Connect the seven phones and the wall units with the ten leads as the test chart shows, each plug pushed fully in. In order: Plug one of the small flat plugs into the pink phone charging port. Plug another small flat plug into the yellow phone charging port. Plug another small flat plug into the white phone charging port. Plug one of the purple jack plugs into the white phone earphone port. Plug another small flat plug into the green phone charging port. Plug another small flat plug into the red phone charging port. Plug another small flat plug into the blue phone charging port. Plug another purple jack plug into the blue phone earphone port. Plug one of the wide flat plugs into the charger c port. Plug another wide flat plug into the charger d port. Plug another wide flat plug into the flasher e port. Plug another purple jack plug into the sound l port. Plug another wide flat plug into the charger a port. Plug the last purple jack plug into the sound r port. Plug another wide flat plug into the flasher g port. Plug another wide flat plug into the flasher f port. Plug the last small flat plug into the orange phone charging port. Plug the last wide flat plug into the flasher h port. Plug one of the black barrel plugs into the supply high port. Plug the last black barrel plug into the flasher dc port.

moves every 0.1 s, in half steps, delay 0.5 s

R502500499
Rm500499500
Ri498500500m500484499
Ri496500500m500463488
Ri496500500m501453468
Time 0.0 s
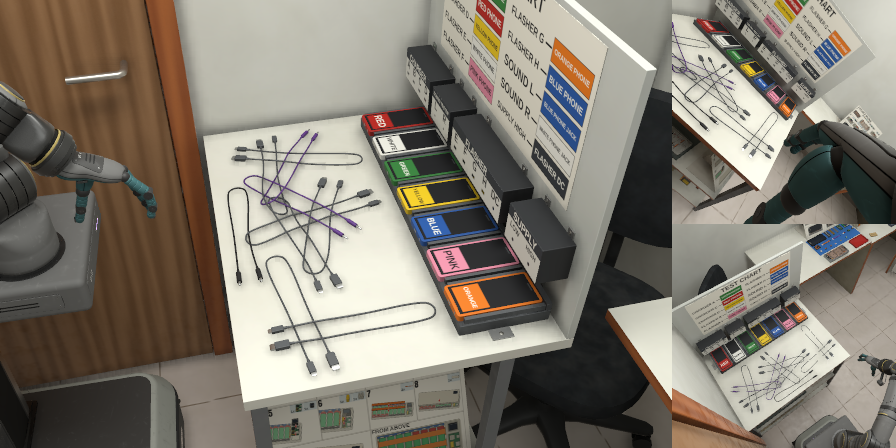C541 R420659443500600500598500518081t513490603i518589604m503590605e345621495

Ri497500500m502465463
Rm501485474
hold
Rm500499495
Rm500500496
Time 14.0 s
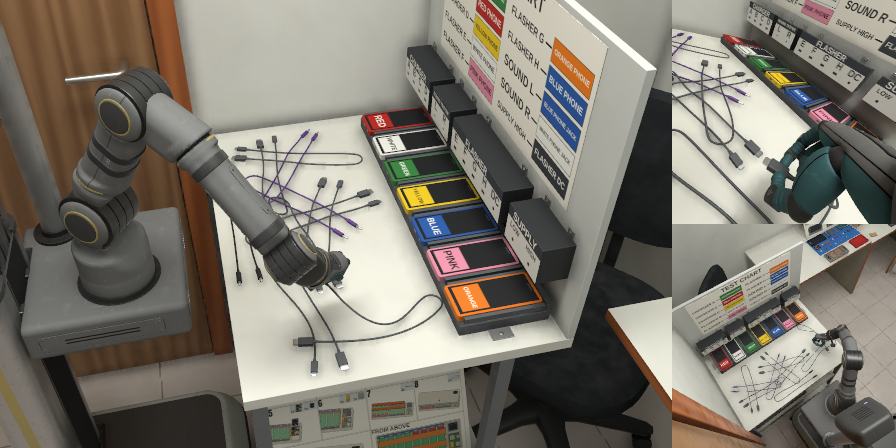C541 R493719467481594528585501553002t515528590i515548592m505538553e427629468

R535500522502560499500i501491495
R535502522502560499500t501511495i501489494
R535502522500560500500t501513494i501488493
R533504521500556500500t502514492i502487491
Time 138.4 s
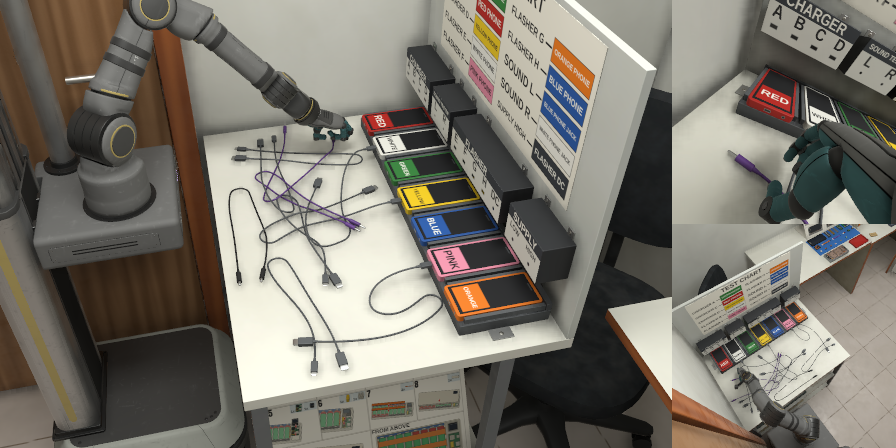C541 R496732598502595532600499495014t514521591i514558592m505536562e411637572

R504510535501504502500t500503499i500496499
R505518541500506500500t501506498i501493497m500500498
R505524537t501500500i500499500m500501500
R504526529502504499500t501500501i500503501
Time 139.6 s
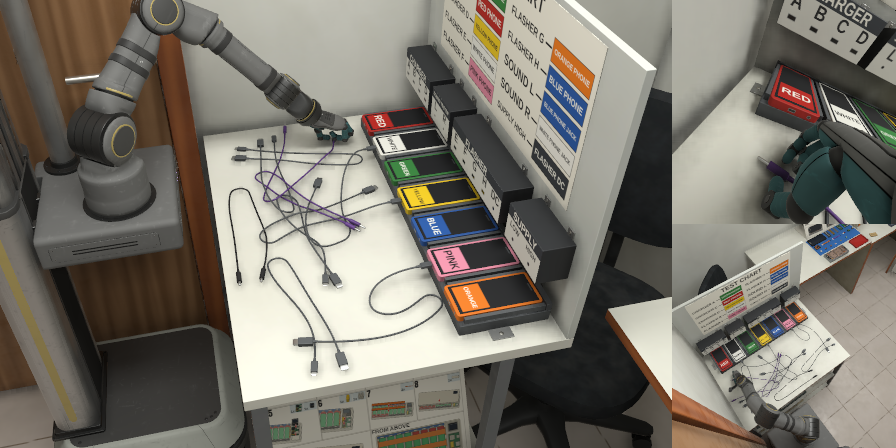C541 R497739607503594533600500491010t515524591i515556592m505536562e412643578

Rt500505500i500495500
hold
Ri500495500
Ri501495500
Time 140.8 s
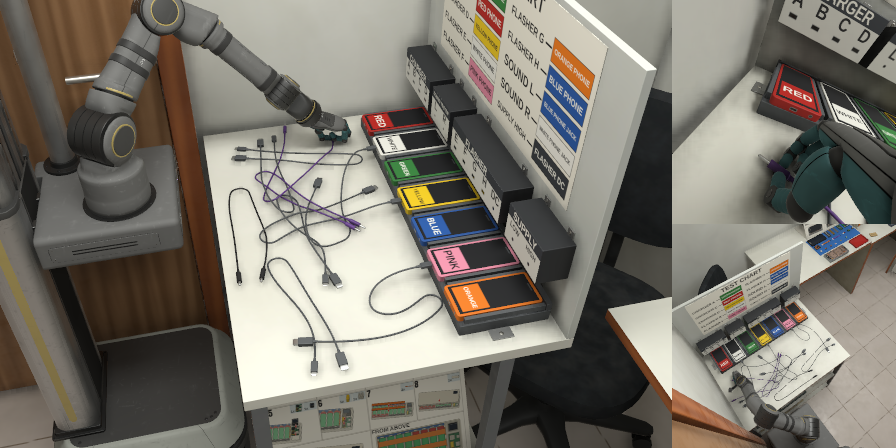C541 R497739607503595533600500491002t515527590i516546592m505536562e412644579

R501494497t500501500
R501486497m500500497
R501470497
R502454499t500503500i500497499m500501499e494472472
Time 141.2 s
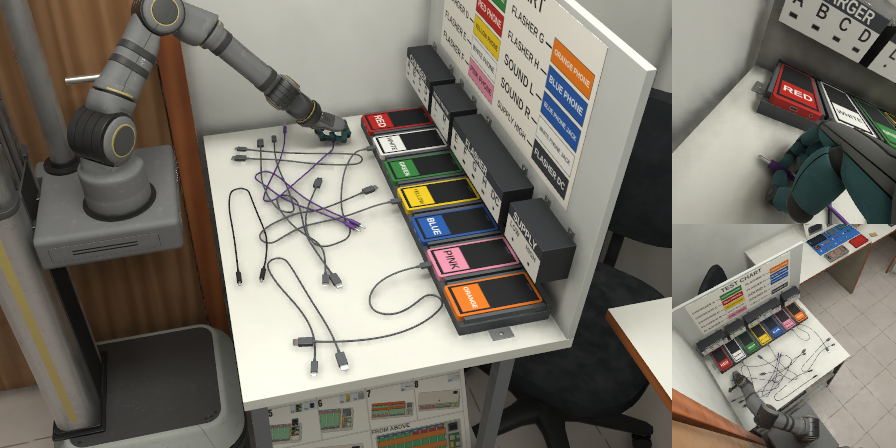C541 R497740607503595532600500491000t515530589i516546590m505536559e412644579

R502430499
R500416500
R499418498
R499432498t501504498i501496498
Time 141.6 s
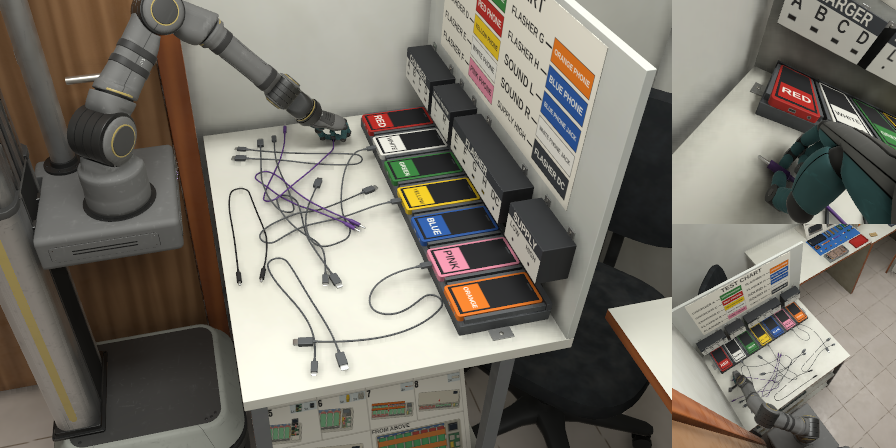C541 R497738607503595532600500491000t515529590i516546591m505536556e412643578

R501460497i501495498m500500499
Ri501496498
R501494497t501503499
Rm500500501
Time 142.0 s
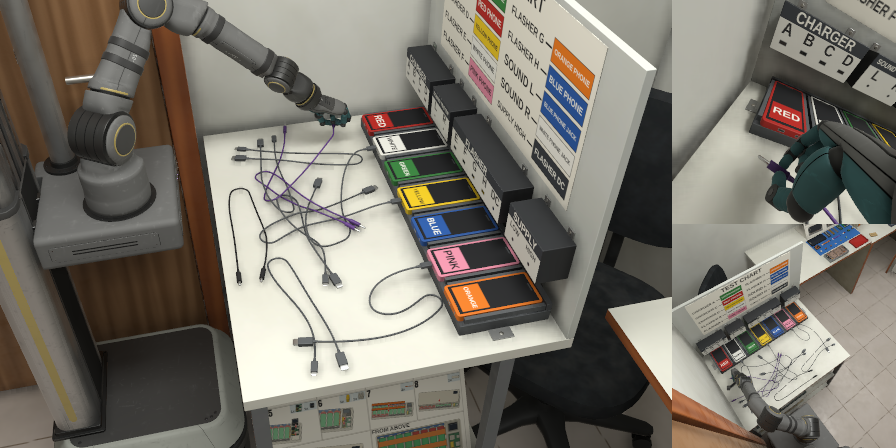C541 R497726607503594533600500492000t514529590i515546592m505537555e408639576

hold
hold
hold
B500496500
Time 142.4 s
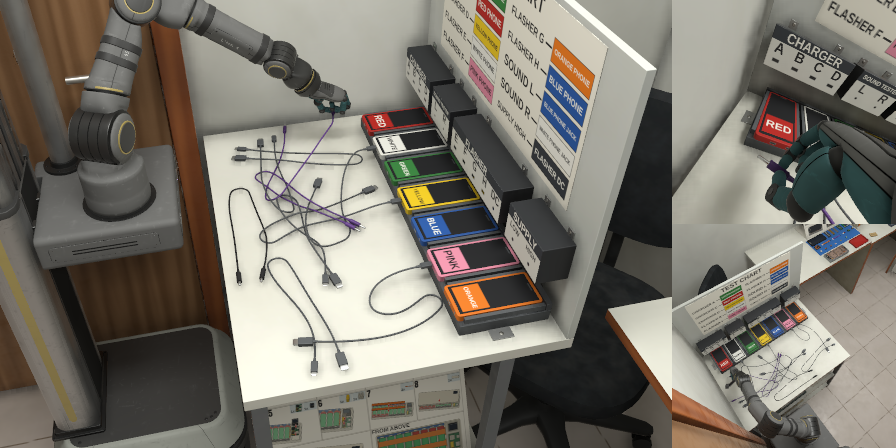C541 R497720607503595533600500491000t515530590i516546592m505537555e402638577

B500485500
B500473500
B500470500
R501500497 B500479500
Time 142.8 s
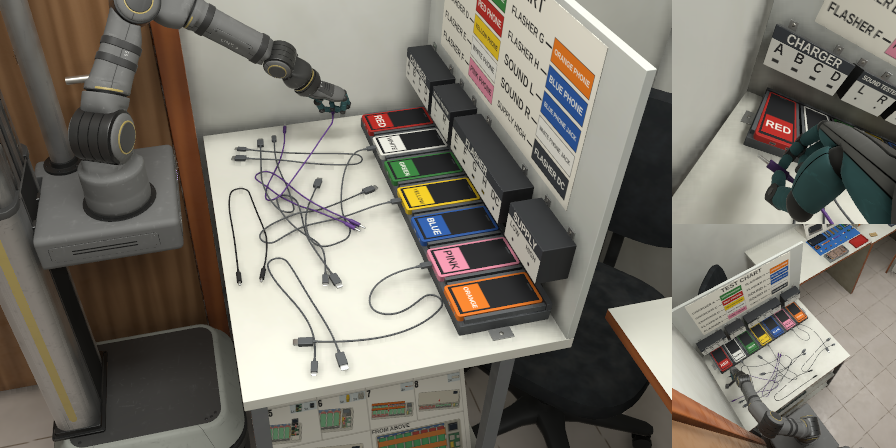C541 R497719607503595533600500491000t515529590i516546592m505537556e402638577

hold
hold
hold
hold
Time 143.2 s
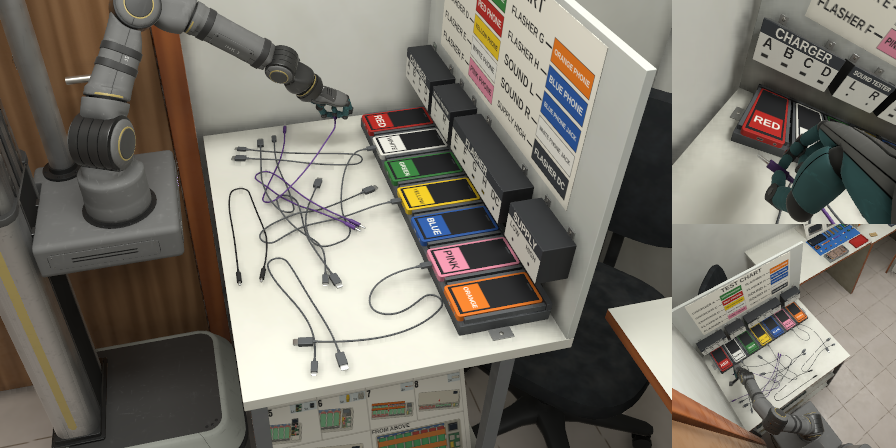C541 R499719597503594533600500491000t515529590i516546592m505537556e404638568

hold
hold
R498502494500510504500
R493504488500522511500
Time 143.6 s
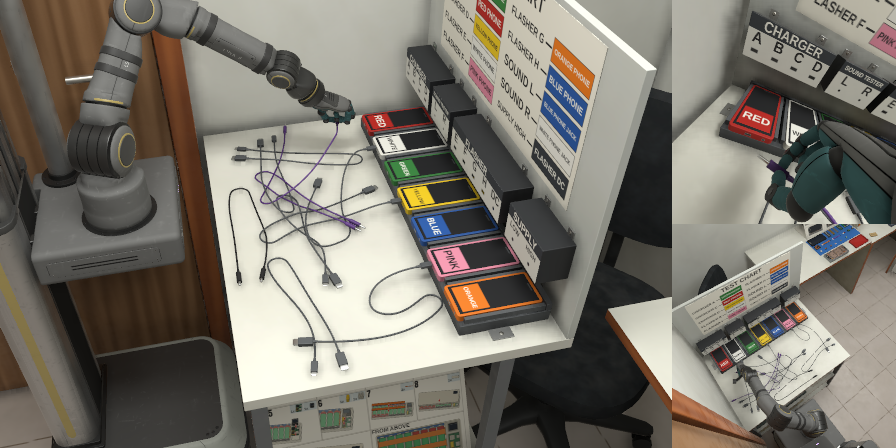C541 R499720596503595532600500491000t515529590i516546592m505537556e405638567

R489506481499534518500
R487504475501542522500
R490504472501548523500
R493504468501550523500
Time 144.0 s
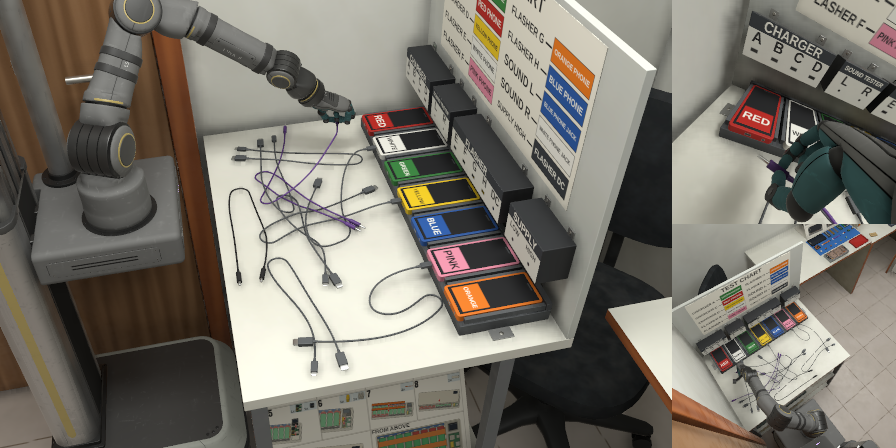C541 R499720595503595532599501490000t515529590i516546592m505537556e404638567

R497506467504550524500
R498506466506550524500
R502506464509550522500
R505508465509550522500
